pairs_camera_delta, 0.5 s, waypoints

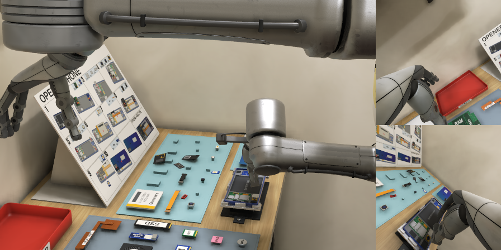R 144 119 1391, 3 88 48, 5 -48 88, 6, tips 17 35 122, 18 67 123, 7 47 80, -11 43 71. L -248 7 1077, 2 92 39, 97 7 -22, 104, tips 9 10 133, 25 -112 135, 6 -113 135, -11 -113 131. Base. Camera 736, -2 -92 -39

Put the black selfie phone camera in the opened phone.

R: position x=-66 y=-36 z=+63 rotation rx=-21.6 ry=-33.6 rz=-18.8 grip=-4 thumb thumb_x=+0 thumb_y=+2 thumb_z=+0 index index_x=+0 index_y=-2 index_z=+1 middle middle_x=+0 middle_y=+0 middle_z=+0 ring ring_x=+0 ring_y=+0 ring_z=-1 | L: position x=+0 y=+0 z=+2 rotation rx=+0.0 ry=+0.0 rz=+0.0 | base forward=+1 left=+0 turn_left=+0.0
